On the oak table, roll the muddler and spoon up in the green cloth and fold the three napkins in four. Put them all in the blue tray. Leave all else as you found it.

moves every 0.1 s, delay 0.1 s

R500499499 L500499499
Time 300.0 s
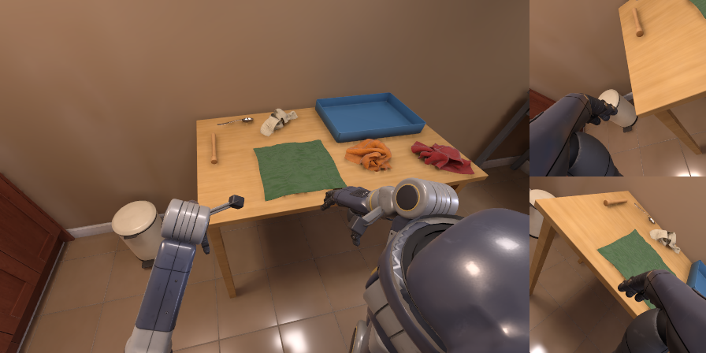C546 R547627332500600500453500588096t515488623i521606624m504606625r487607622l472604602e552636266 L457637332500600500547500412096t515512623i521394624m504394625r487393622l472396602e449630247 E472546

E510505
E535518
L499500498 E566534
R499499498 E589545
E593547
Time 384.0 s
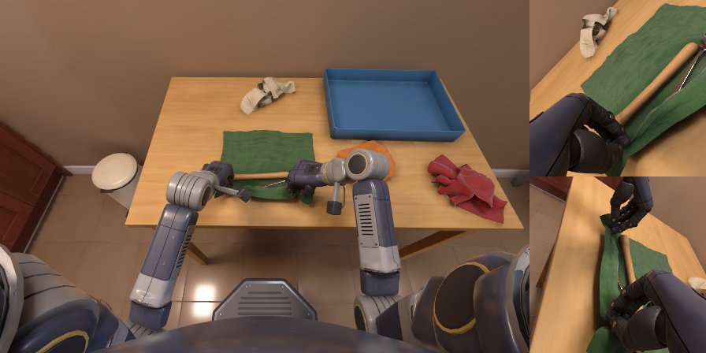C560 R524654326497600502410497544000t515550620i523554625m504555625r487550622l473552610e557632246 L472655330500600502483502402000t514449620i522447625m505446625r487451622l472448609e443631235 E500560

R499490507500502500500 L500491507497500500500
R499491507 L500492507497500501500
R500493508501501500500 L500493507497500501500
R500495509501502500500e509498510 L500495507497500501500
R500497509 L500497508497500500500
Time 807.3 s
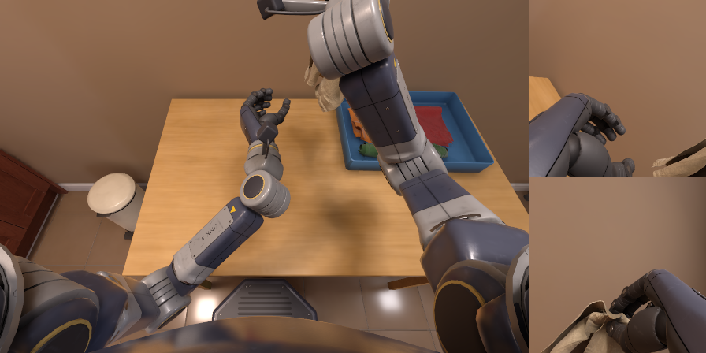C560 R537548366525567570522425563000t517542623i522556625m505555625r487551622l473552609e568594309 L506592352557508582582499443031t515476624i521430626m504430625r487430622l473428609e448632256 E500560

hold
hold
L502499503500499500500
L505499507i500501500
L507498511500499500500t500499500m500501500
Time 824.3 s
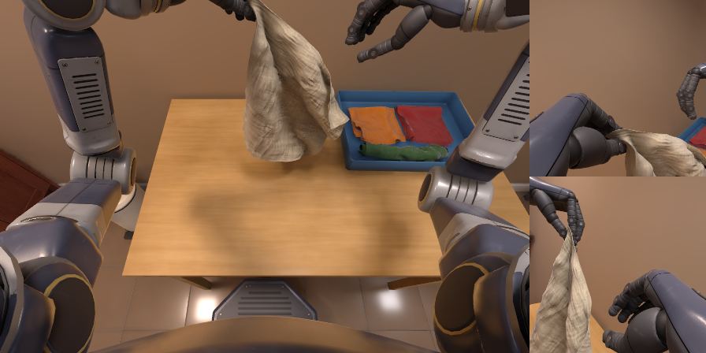C560 R540558346447584513448456573018t515529625i521563625m504563625r488563621l473564609e587599296 L495547348559577526465553423000t514452624i522448626m504451625r487453621l472451610e426594307 E500560

Rl500504500 L500497499
R500499499499500500500t500494500i500506500m500506500r500506500l500506500
R500499499499500499500t500497500i500503500m500503500r500503500l500503500 L500498498
R499500498499499499500t500494500i500505500m500505500r500506500l500506500 L499498498
R499500498499499500500t500497500i500503500m500503500r500503500l500503500 L499498498
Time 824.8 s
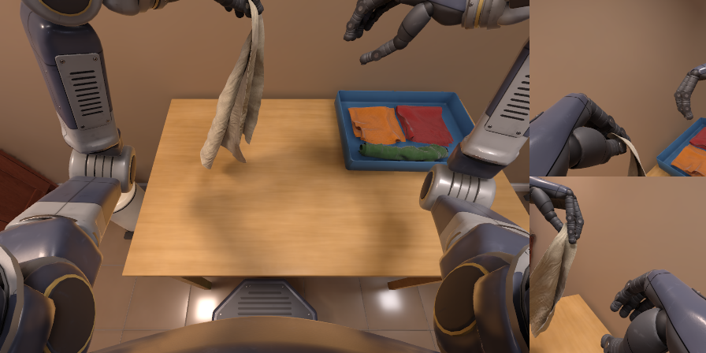C560 R540558346448585511447458574031t515524624i521570625m504570625r488571621l473573609e587598297 L495546349559577526465553423000t514452624i522448626m504451625r487453621l472451610e426593307 E500560

R500499499499500500500t500494500i500506500m500506500r500506500l500506500
L500499499
Rt500496500
hold
hold
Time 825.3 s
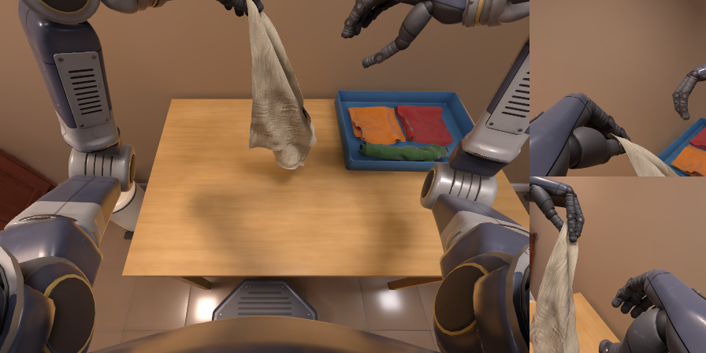C560 R540558346448585509447459574044t515518624i521577625m504577625r488577621l473579609e587598297 L495546349559577526465553423000t514452624i522448626m504451625r487453621l472451610e426593308 E500560

hold
R503500498499501501500 L499497498
R508500497497502501500e507499496 L499495498501501500500
R514499497495502502500e514496493 L500493498
R518499497495503503500e517496490 L500491499501500499500
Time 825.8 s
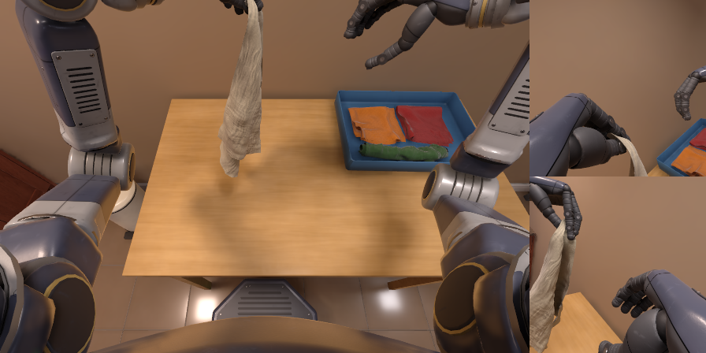C560 R542558346447585508448461576045t515517624i521577625m504577625r488577621l473579609e589598296 L495545348559576526465554423000t514452624i522448626m504451625r487453621l472451610e426592308 E500560

R519499496495504503500e514497491 L500491499
R519499496494504503500e514496491 L500491498501500500500
R518500497494504503500e516495489 L499491498502500500500
R516500497495504502500e512497491 L499491499
R511499497496503502500e506498495 L499493499
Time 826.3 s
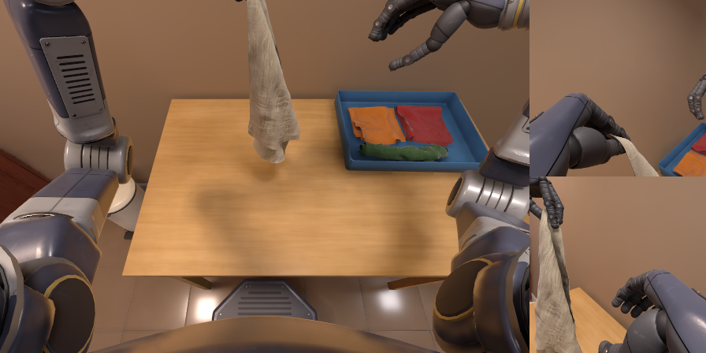C560 R552558344443582503456467583045t515517624i521577625m504577625r488577621l473579609e597596291 L495540348559576528465555424000t514452624i522448626m504451625r487453621l472451610e426589310 E500560

R507499497 L499496498
R503500498
L499499499501500499500
hold
L499499498500500500500
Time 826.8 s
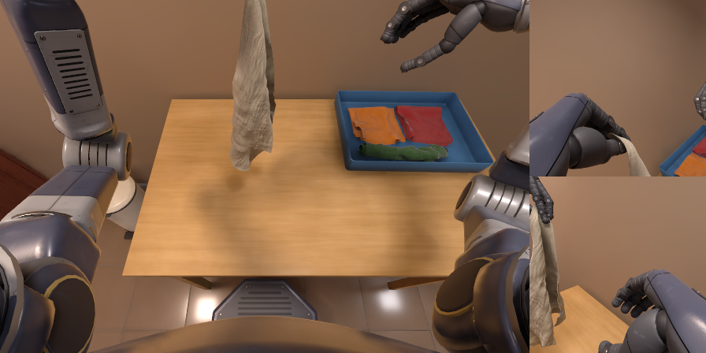C560 R556558344441581501459469586045t515517624i521577625m504577625r488577621l473579609e599596289 L495538349560575529466556425000t514452624i522448626m504451625r487453621l472451610e426588310 E500560

L499499498
hold
hold
hold
hold
